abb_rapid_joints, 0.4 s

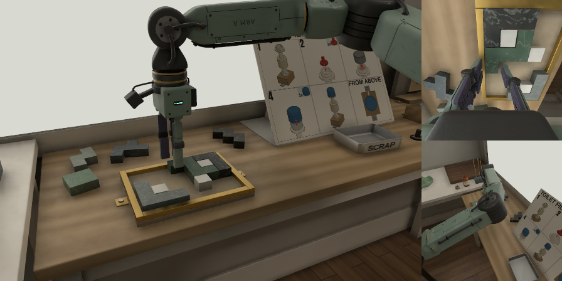R joints 7 108 -95 88 -72 86 -14, 674 337 50, 0 0 -100, -100 -5 0, 38. Torso joints 542. Base. Camera 94 480 344, 85 -33 -41, -36 -93 0
MoveAbsJ [7.5,107.8,-94.6,87.8,-72.1,86.3,-14.1], vmax, fine, tool0;
g_MoveTo 37.7;
Set_torso [542.3];
Set_base [0.0,0.0,0.0];

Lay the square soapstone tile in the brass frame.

MoveAbsJ [2.7,110.7,-93.4,85.4,-69.1,88.4,2.9], vmax, fine, tool0;
g_MoveTo 72.5;
